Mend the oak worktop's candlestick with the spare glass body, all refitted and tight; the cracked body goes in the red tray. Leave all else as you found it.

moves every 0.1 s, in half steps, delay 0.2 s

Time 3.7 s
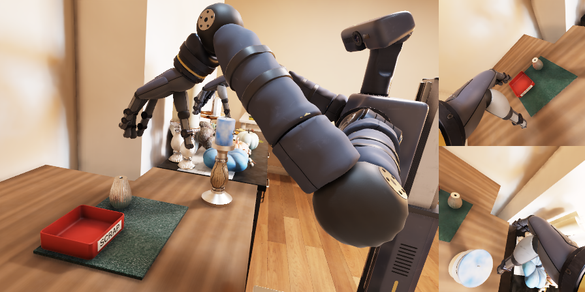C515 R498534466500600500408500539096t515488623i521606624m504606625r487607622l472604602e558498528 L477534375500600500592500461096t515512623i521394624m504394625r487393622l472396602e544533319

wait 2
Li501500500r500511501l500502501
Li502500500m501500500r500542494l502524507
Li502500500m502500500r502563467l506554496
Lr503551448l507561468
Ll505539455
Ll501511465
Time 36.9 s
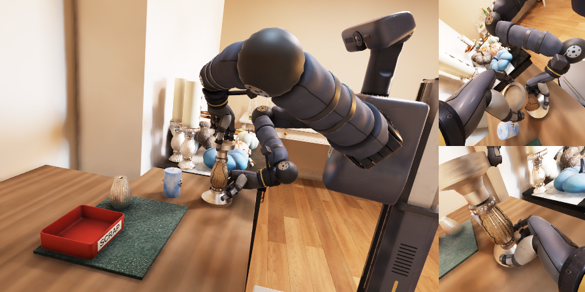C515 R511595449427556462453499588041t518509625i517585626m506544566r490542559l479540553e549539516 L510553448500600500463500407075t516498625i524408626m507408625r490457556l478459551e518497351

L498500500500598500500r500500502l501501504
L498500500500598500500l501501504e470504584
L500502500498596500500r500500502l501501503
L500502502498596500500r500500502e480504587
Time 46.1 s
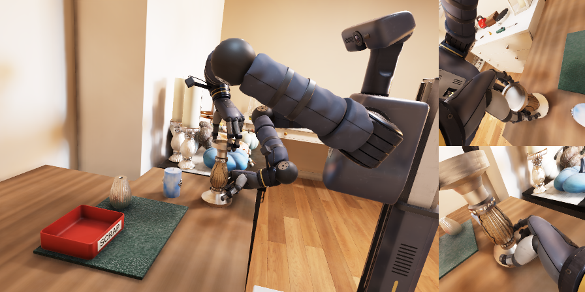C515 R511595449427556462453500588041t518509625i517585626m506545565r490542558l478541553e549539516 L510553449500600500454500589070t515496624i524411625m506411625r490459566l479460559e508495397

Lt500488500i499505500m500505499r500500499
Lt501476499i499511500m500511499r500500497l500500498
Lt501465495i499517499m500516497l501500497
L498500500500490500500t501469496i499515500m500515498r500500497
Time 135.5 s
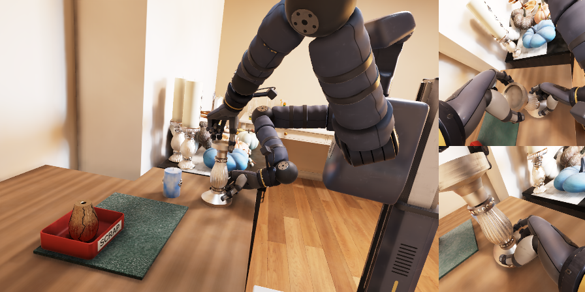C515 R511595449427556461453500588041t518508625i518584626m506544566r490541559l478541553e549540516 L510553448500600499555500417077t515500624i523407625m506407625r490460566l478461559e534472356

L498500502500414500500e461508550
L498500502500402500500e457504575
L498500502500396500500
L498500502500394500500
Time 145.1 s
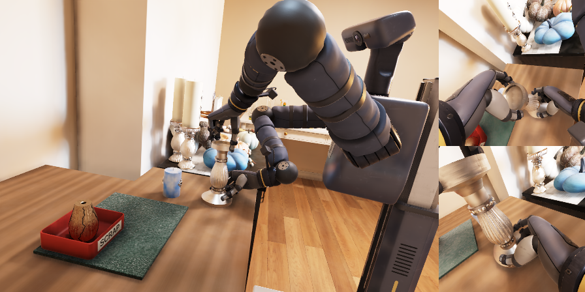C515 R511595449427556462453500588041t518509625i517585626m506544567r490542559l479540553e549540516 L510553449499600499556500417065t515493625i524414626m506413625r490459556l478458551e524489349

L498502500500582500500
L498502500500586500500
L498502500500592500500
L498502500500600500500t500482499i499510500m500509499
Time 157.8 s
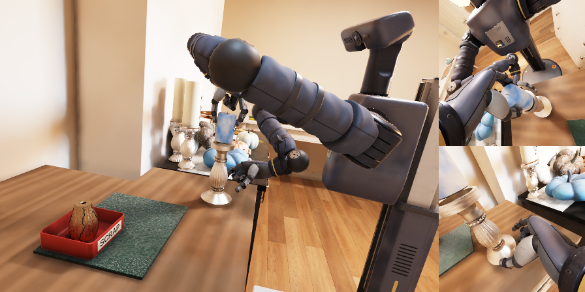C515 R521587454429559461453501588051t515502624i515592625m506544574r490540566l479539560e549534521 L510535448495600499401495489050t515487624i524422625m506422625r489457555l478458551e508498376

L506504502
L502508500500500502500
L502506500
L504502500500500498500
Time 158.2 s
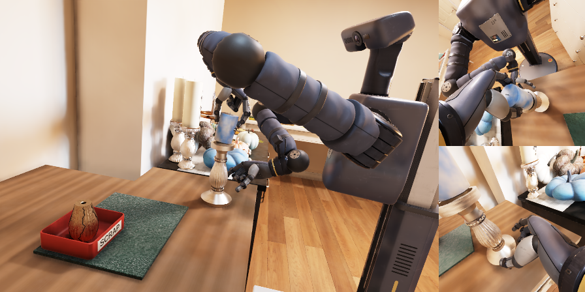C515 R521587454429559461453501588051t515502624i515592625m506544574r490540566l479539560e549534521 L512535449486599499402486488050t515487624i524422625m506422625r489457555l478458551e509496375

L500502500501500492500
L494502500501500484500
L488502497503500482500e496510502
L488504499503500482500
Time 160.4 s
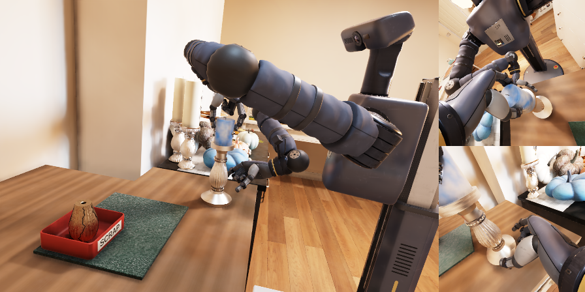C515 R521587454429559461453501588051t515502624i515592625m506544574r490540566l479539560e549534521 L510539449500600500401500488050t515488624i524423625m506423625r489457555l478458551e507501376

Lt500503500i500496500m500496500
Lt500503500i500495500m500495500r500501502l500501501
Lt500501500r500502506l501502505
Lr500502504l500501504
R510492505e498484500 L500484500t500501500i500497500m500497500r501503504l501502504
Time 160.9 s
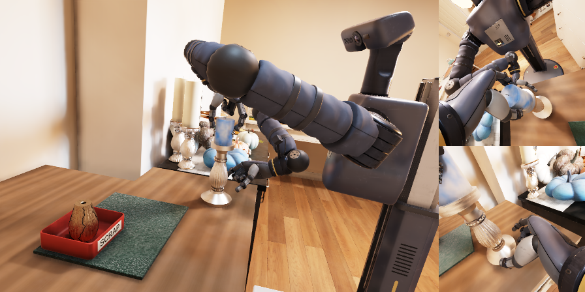C515 R521587454429559461453501588051t515502624i515592625m506544574r490540566l479539560e549534521 L510539449500600500401500488060t515492624i524417625m506417625r490457557l478459551e507501376

R523482514e496462498 L500462500500500498500i500498500m500498500r501502504l501501504
R533470520500498496500e498442500 L502444494t500504500i500495500m500495500l501501504e502496506
R537460522501496492500e504424504 L505438486498500500500t500501500i500498500m500498500r500500502e510472499
R531452522503494484500e515420521 L509446462t500505500i500495500m500495500r500500502
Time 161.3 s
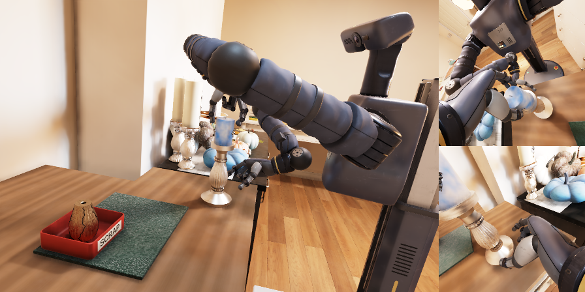C515 R524585456429559461453501588051t515502624i515592625m506544574r490540566l479539560e549530521 L510534448501600500401501488064t515493624i524414625m506414625r491461563l479461557e508499377

R525446520503492478500e525426544 L516464437t500502500i500499500m500499500l500500501
R517442515504490472500e536434559 L518476413t500506500i500494500m500494500
R509440513506488468500e544438563 L519480399t500502500i500498500m500498500r499499501
R503442512506488466500 L520484407t500505500i500495500m500494500
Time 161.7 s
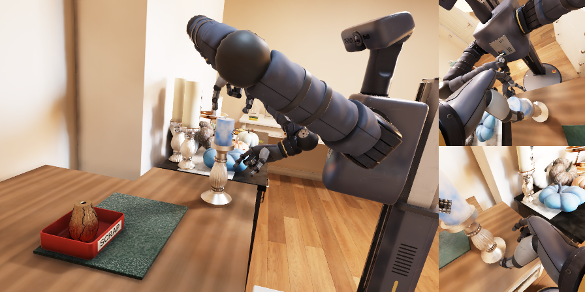C515 R531574461439568459449506586051t515502624i515592625m506544574r490540566l479539560e552514526 L512523438500600500401500488072t515497624i524410625m506410625r491461565l479461559e511495371

R503442510504486466500 L517486425
R503444510504486466500 L511492455i500497500m500497500
R501444512504488466500
R499444512504488466500
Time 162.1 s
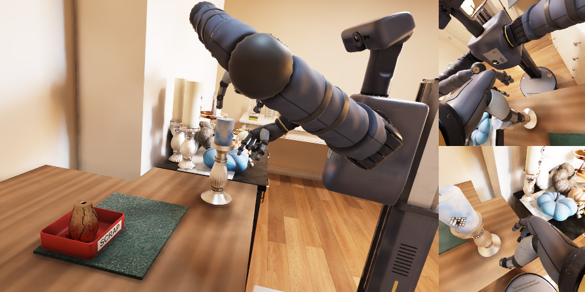C515 R533562463462582457443516581051t515502624i515592625m506544574r490540566l479539560e562502538 L516520420500600500401500488083t515502624i524405625m507404625r490460566l478461560e516498354

R501444510504486466500
R503448508504486466500 L500500500
R503452508504488468500
R502466504503492478500
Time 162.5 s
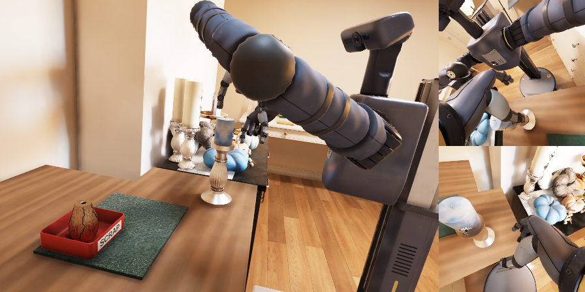C515 R534549466491590458442529576051t515502624i515592625m506544574r490540566l479539560e570495545 L516520419500600500401500488084t515502624i524404625m507404625r490460566l478461560e517499353

R500486502
hold
hold
hold
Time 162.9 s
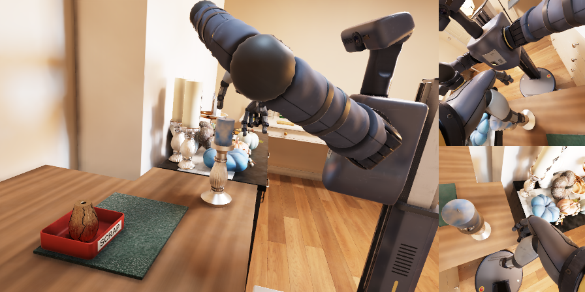C515 R535545466501591459442534574051t515502624i515592625m506544574r490540566l479539560e570494544 L516520419500600500401500488084t515502624i524404625m507404625r490460566l478461560e517499353

hold
hold
hold
hold
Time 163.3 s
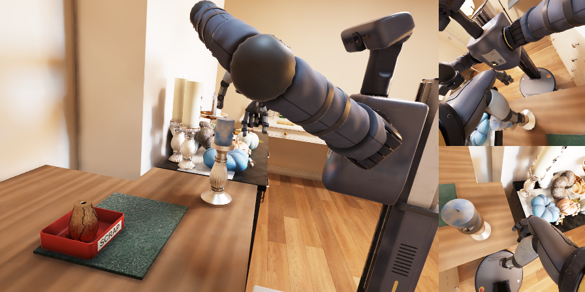C515 R535545466501591459442534574051t515502624i515592625m506544574r490540566l479539560e570494544 L516520419500600500401500488084t515502624i524404625m507404625r490460566l478461560e517499353

hold
hold
hold
hold
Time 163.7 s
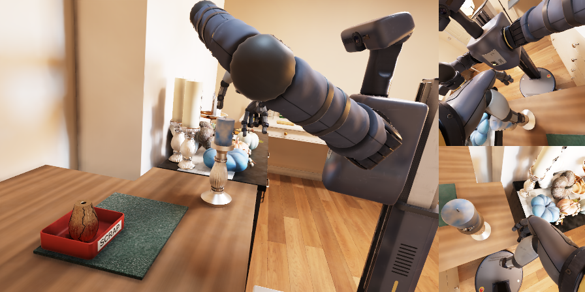C515 R535545466501591459442534574051t515502624i515592625m506544574r490540566l479539560e570494544 L516520419500600500401500488084t515502624i524404625m507404625r490460566l478461560e517499353

done
